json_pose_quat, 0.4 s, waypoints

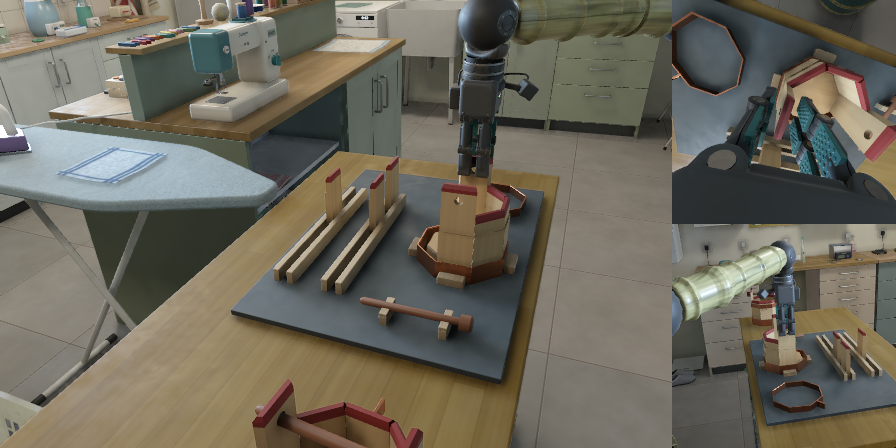R 686 -357 173, 0 0 -100, 14 99 0, 29. Camera 670 530 532, 26 -84 -48, -96 -27 -5
{"arm": {"position": [0.686, -0.357, 0.173], "rotation": [0.001, 0.071, 0.997, -0.001], "gripper": 0.029}}

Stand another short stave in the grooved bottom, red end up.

{"arm": {"position": [0.685, -0.357, 0.187], "gripper": 0.030}}
